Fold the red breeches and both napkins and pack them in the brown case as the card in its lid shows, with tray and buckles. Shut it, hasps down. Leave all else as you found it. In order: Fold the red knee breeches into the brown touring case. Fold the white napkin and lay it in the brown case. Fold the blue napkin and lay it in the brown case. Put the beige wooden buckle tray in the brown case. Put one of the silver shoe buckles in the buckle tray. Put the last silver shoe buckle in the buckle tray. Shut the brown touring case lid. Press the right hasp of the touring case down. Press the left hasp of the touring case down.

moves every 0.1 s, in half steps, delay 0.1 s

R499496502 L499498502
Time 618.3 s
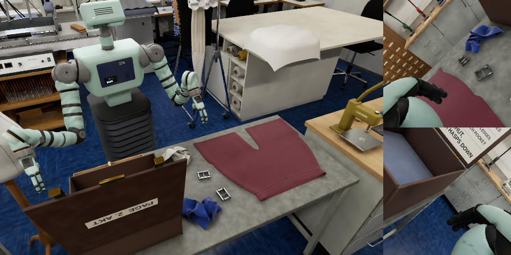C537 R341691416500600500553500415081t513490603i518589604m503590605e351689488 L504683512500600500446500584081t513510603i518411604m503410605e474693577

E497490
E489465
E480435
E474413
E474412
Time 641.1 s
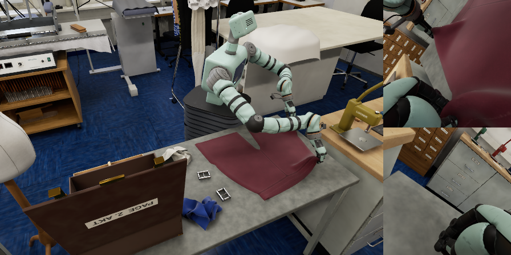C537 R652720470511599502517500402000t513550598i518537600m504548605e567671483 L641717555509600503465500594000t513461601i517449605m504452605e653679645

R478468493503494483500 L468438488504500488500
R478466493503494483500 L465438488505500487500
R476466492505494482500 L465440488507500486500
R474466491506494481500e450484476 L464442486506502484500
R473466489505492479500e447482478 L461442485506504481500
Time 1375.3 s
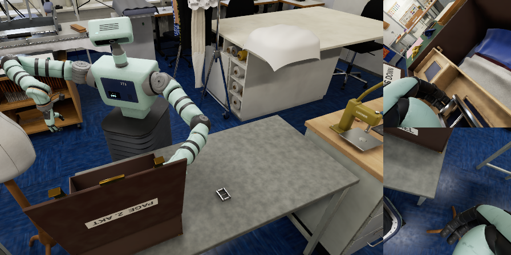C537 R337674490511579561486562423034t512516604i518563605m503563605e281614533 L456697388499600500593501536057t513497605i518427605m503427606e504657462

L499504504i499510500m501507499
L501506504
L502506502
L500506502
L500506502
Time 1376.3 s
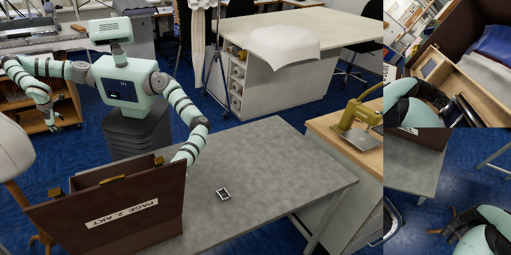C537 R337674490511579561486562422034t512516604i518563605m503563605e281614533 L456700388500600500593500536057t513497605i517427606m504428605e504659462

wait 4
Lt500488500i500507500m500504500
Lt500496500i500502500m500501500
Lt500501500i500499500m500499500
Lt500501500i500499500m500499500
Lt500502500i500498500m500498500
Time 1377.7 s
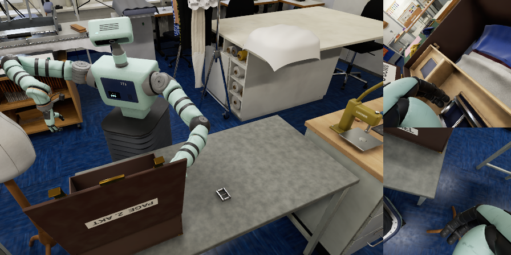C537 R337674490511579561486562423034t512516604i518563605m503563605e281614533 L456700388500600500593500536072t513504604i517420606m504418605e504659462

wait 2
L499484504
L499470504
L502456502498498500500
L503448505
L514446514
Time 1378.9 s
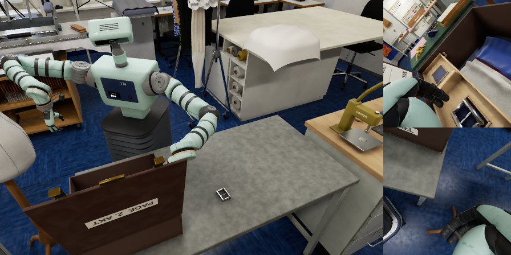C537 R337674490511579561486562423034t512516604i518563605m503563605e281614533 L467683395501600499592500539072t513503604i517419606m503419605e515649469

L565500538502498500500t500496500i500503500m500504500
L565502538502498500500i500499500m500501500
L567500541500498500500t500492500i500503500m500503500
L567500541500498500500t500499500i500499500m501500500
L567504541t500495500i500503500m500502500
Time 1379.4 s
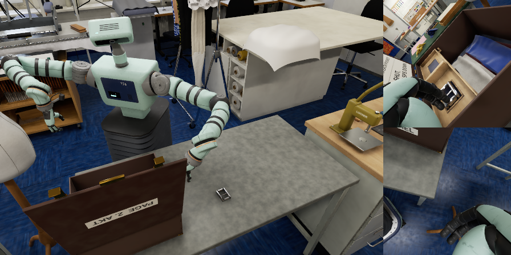C537 R337674490511579561486562423034t512516604i518563605m503563605e281614533 L485683405500600499591500541060t513496604i517422606m503424605e527643483

L565504538502498500500t500503500i501501500m500499500
L563504536
L561506536500498498500m500499500e515488535
Re500498500 L561512536500498498500e517514535
L563520538502498500500e515538533
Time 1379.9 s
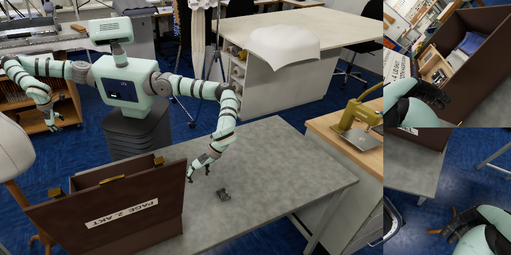C537 R337674490511579561486562423034t512516604i518563605m503563605e281614533 L503685415500600499591500542059t513496605i518424606m503424605e533636495

L563530536502498500500e513544534
L563538536500498498500e510540528
L560546533500498498500e507536523
L550548528e503528519
L539554522502498498500
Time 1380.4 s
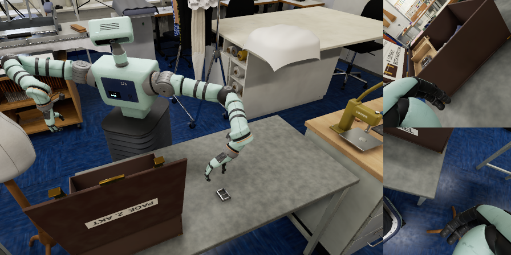C537 R337674490511579561485562423034t512516604i518563605m503563605e281614533 L521695424500600499590501544059t513496605i518425606m503424605e537646505

L528554516502496498500
L518556513
L513562510
L509560507
L505554505
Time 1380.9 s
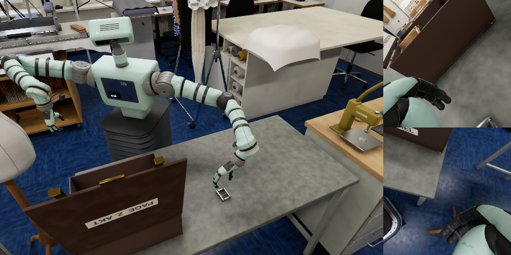C537 R337674490511579561485562423034t512516604i518563605m503563605e281614533 L529712428500600500589500546060t513496605i518425606m503424605e536656506

L502542502
L500528502
L499512504498500500500
hold
hold
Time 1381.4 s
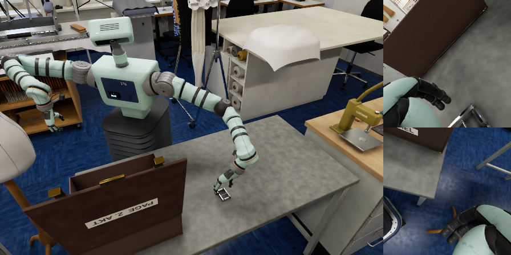C537 R337674490511579561485562423034t512516604i518563605m503563605e281614533 L530723429500600500589500546060t513496605i518425606m503424605e534663505

L498498502
L498502502
L500504500
L500506500
L500508502
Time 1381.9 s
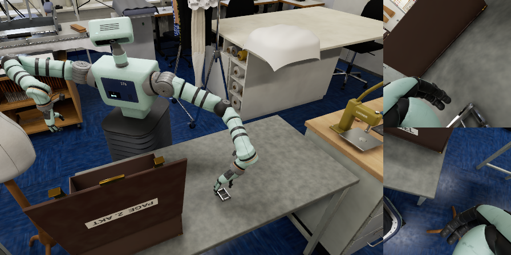C537 R337674490511579561485562423034t512516604i518563605m503563605e281614533 L530724428500600499589500546060t513496605i518425606m503424605e533664505

L500508502
L500508502
L500506502
L500506502
L500508502
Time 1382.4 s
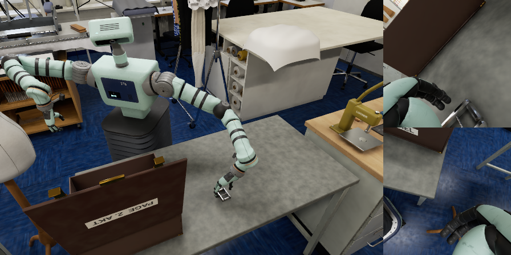C537 R337674490511579561485562423034t512516604i518563605m503563605e281614533 L530727428500600499589500546060t513496605i518425606m503424605e532666504

L500508502
L500506500
L500506500502500500500
L500506502
L498502502
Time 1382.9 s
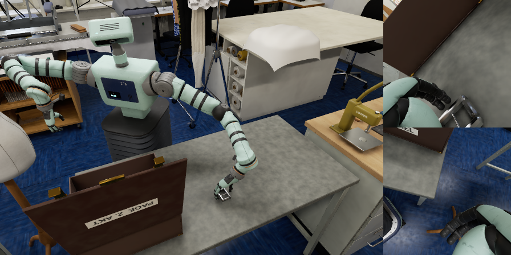C537 R337674490511579561485562423034t512516604i518563605m503563605e281614533 L530730428500600500589500546060t513496605i518425606m503424605e531668503

L498498502
hold
hold
Lt500497500i500502500m500503500
Lt500495500i500503500m500505500
Lm500505500
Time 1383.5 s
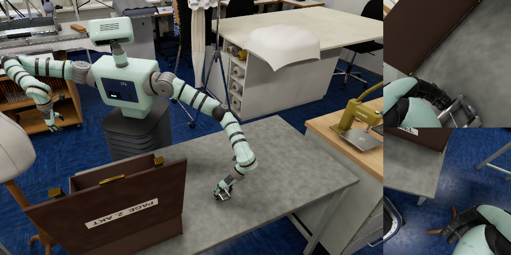C537 R337674490511579561485562423034t512516604i518563605m503563605e281614533 L530731428500600500589500546057t513495605i518425606m503425605e531669502

Lt500495500i500503500m500505500
Lt500496500i500503500m500505500
Lt499496500i500503500m500505500
Lt499496500i500504500m500505500
Lt500501500m500500499
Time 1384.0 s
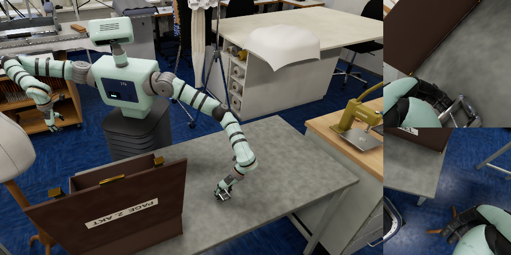C537 R337674490511579561485562423034t512516604i518563605m503563605e281614533 L530731428500600500589500546045t513490605i518431606m503432606e531669502

Lt500501500i500504500
Li500505500
Li500502500
Lt500493499i500503499m500502500
Lt501486499i499507499m500504500
Lt501482497i499510498m500505499
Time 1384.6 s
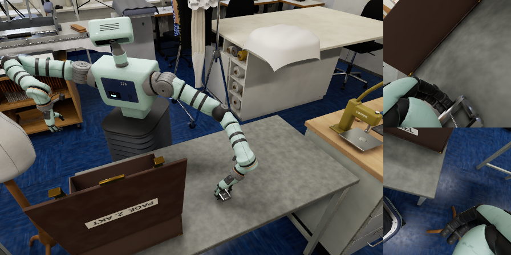C537 R337674490511579561485562423034t512516604i518563605m503563605e281614533 L530731428500600500589500546044t513490604i518434605m503433605e531669502

hold
Lt501483497i500512498m500506499
hold
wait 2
Le494514501
Le486530502
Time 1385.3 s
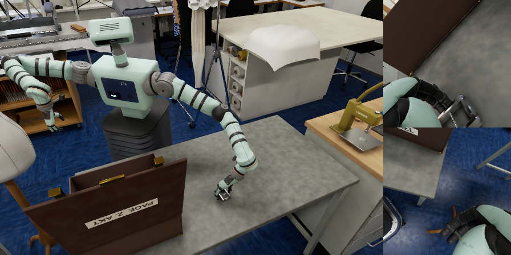C537 R337674490511579561485562423034t512516604i518563605m503563605e281614533 L530731428500600500589500546042t513488604i518434605m503433605e531669503

L500496502e482538499
L500490502e486528500
L500480502e494512501
L500464502e503494505
L497448504
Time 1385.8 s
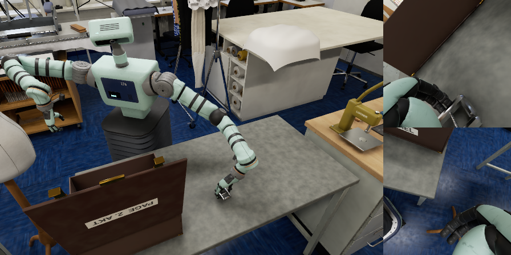C537 R337674490511579561485562423034t512516604i518563605m503563605e281614533 L530728428500600500589500546042t513488604i518434605m503433605e528676503

L497436504498500500500
L498428502498498500500
L494424499500492500500
L486420498500486500500
L477420494500484500500
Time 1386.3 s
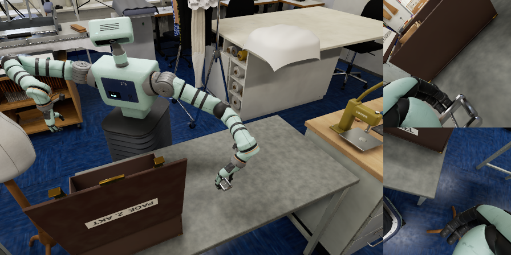C537 R337674490511579561485562423034t512516604i518563605m503563605e281614533 L529710428501600500587500550042t513488604i518434605m503433605e533667506

L469422489500484502500
L466428487500484502500
L462436484500484500500
L458448483500482500500
L452456481500478502500
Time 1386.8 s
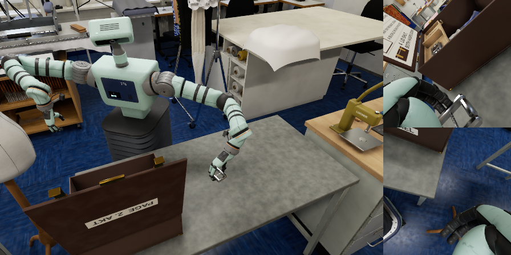C537 R337674490511579561485562423034t512516604i518563605m503563605e281614533 L520691423501600500578499563042t513488604i518434605m503433605e536657508

L447462478500476502500
L439466472498476502500
L432470469498474502500
L428474469500474500500
L428482469498474500500
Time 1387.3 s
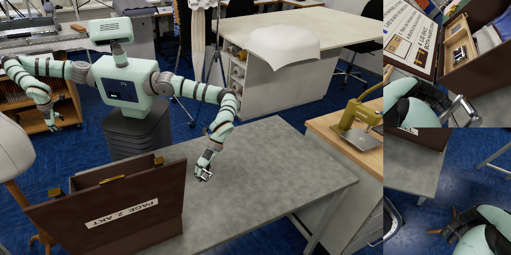C537 R337674490511579561485562423034t512516604i518563605m503563605e281614533 L504683415501600500560499580042t513488604i518434605m503433605e536648504

L430488469498476502500e484472459
L432492469498476502500e480480457
L434496470498476500500e477492450
L434496472498476500500e474512445
L432496471498476502500
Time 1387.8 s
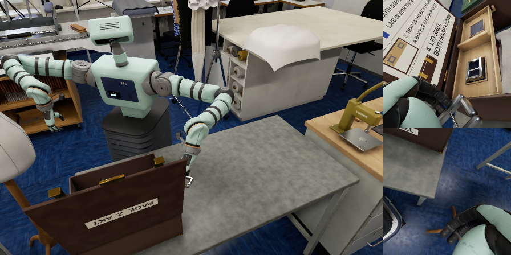C537 R337674490511579561485562423034t512516604i518563605m503563605e281614533 L485681406501600500540499592042t513488604i518434605m503433605e532640492

L430496469498476502500
L430494469498476500500
L430496471498476500500
L430496471500476502500
L430496471500476502500
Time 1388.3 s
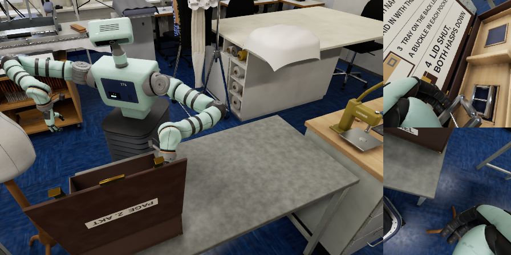C537 R337674490511579561485562423034t512516604i518563605m503563605e281614533 L466681397501600500517500599042t513488604i518434605m503433605e522648475

L432496471498476500500
L432496471498476500500
L432496471498476500500
L432498469498478500500
L430500469498480500500
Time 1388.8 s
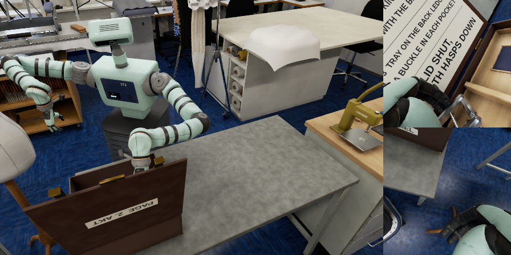C537 R337674490511579561485562423034t512516604i518563605m503563605e281614533 L447681388500600500494500600042t513488604i518434605m503433605e504653460

L428502469500480500500
L428504467500480500500
L432506467498480500500
L436510470498480500500
L441514473498482500500
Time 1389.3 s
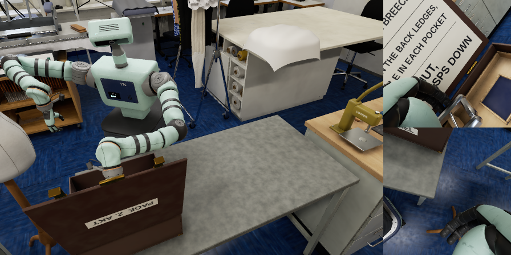C537 R336674490511579561486562423034t512516604i518563605m503563605e281614533 L427683378501600500474500597042t513488604i518434605m503433605e480654449

L447520474498484500500
L457530475498488502500
L469540481498490502500
L478542486500494500500
L485534490500496500500
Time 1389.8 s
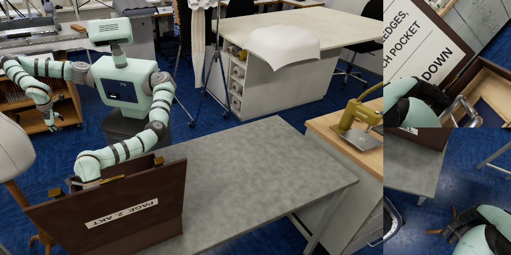C537 R336674490511579561486562423034t512516604i518563605m503563605e281614533 L415691370501600500462500592042t513488604i518434605m503433605e459653447

L495522495
hold
L504500503
hold
L501498504t500484497m501507498
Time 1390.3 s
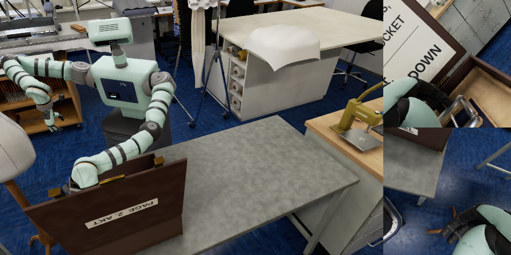C537 R336674490511579561486562423034t512516604i518563605m503563605e281614533 L413696369501600500461501592042t513488604i518434605m503433605e453654448

L501498504
hold
L503498505
hold
hold
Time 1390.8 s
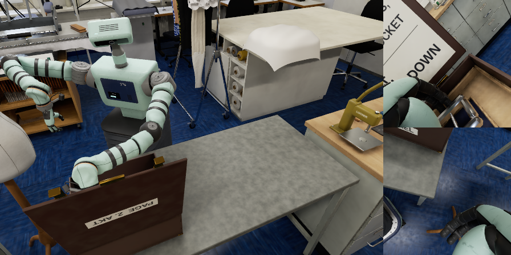C537 R336674490511579561486562423034t512516604i518563605m503563605e281614533 L413696369501600500461501592042t512489604i518434605m504434604e453654448

hold
L504500503500496500500
L506504503500492502500
L505506505500492502500t502483498
L503506505
L502504502
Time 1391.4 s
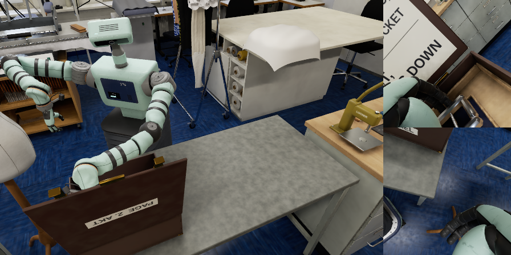C537 R336674490511579561486562423034t512516604i518563605m503563605e281614533 L414697369500600500457500590042t512489604i518434605m504434604e453655448

L502504502
L503504505
L503502505
L502500502
L502500502
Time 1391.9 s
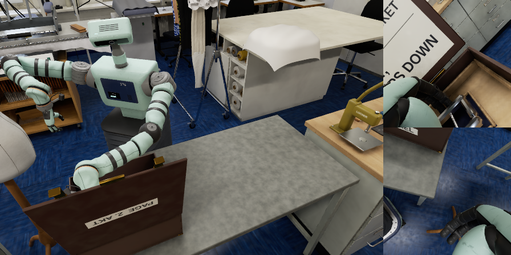C537 R336674490511579561486562423034t512516604i518563605m503563605e281614533 L414700369500600500456500590042t513489604i518434605m504434604e453656448

L502500502
L502500502
L501500504
L501502504
hold
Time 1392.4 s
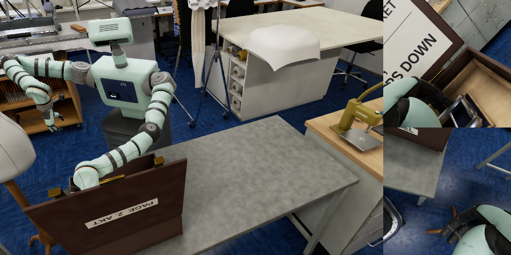C537 R336674490511579561486562422034t512516604i518563605m503563605e281614533 L413700369500600500456500590042t513489604i518434605m504434604e452656448

L502496502
hold
hold
hold
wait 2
L503498505t501487498i499508499m499504499
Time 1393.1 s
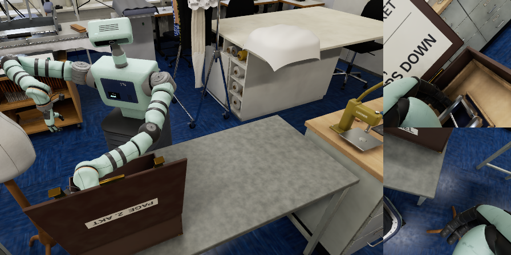C537 R336674490511579561486562423034t512516604i518563605m503563605e281614533 L413700369500600500456500590042t513489605i518435605m504434604e452656448

Lt500495500i500503500m500502500
Lt500501500i500499500m500499500
Lt500501500i500499500m501499500
Lt500501500i500498500m500498500
Lt500502500i500497500m500497500
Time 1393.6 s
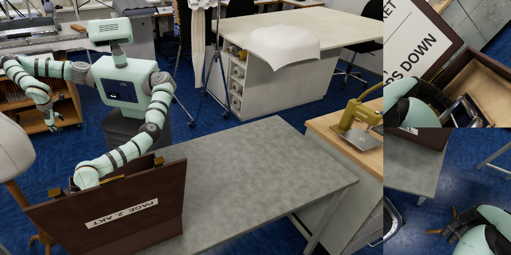C537 R336674490511579561486562422034t512516604i518563605m503563605e281614533 L413700369500600500456500590046t513491605i518434605m504433604e452656448

Lt500505500i500492500m500494500
Lt500506500i500490500
Lt500504500i500495500m500495501
Lt500501500
hold
hold
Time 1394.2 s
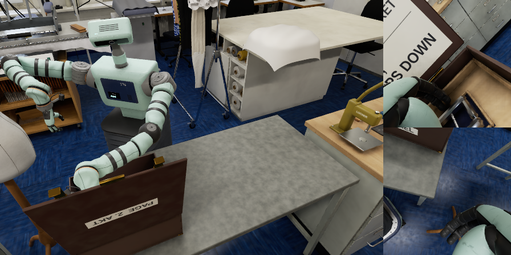C537 R336674490511579561486562423034t512516604i518563605m503563605e281614533 L414700369500600500456500590059t513496605i518425605m504425605e452656448

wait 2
L502494502m499500500
L502486502
L501474504
L501462506
L502456510
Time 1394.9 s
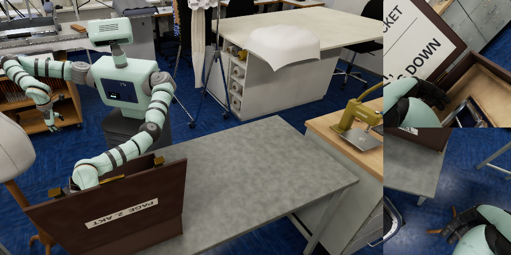C537 R336674490511579561486562423034t512516604i518563605m503563605e281614533 L413697369500600500456500590059t513496605i518425605m503425605e452655448

L503452519
L505450523
L505458523
L505468523
L504480515
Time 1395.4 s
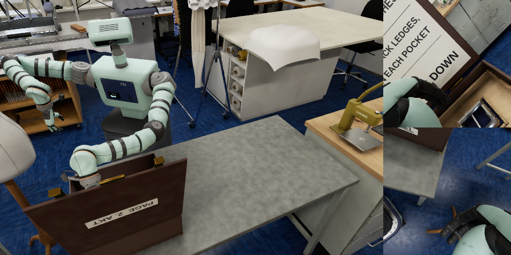C537 R336674490511579561486562423034t512516604i518563605m503563605e281614533 L414685374500600499456501590059t513496605i518425605m503425605e457653447

hold
hold
hold
R502492502 L501490504
R501476504e502482500 L503474505e487488508
